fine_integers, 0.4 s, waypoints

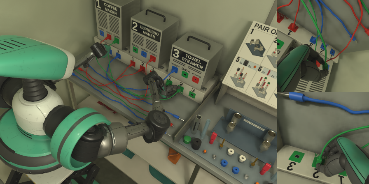R 694 -199 40, 88 -43 -21, -19 9 -98, 13, tips 15 27 124, 15 67 125, 7 44 73, -10 40 66, -21 39 62. L 579 293 169, 40 91 -11, -56 33 76, 3, tips 14 -35 124, 16 -60 126, 7 -45 63, -10 -43 56, -22 -42 51. Base. Camera -220 -588 983, 58 41 -71, 61 -79 4
69404,-19863,3997,-10742,17214,-13922,1291,1499,2742,12446,1501,6671,12508,668,4395,7314,-1002,3989,6611,-2089,3895,6177,57919,29270,16922,-2800,19031,14645,255,1438,-3473,12448,1580,-5960,12642,685,-4496,6284,-990,-4301,5553,-2197,-4235,5054,0,0,0

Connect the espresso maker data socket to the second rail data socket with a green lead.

65460,-18535,6820,-10280,17509,-13820,1302,1499,2722,12520,1499,6696,12496,666,4400,7465,-1011,3976,6578,-2091,3901,6089,57909,29280,16934,-2798,19031,14641,0,1638,-4473,12248,1780,-4660,12242,683,-4502,6282,-1006,-4278,5576,-2142,-4188,5095,-9,2,-2
